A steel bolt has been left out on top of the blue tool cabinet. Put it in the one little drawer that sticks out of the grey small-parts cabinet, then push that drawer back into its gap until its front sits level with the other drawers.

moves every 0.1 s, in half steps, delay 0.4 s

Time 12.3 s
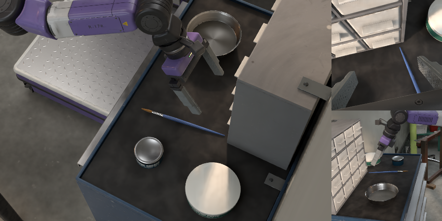C562 R516790412544587476451500413110e404745445

hold
hold
hold
hold
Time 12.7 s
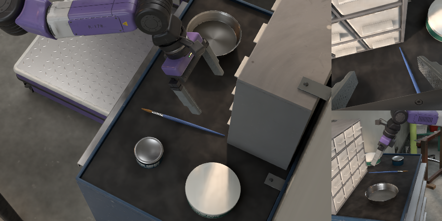C562 R516790412544587476451500413110e404745445

hold
hold
hold
hold
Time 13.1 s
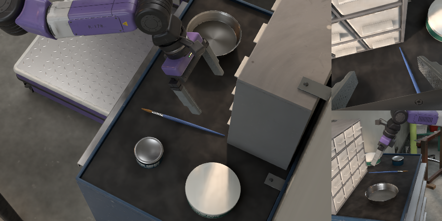C562 R516790412544587476451500413110e404745445

done
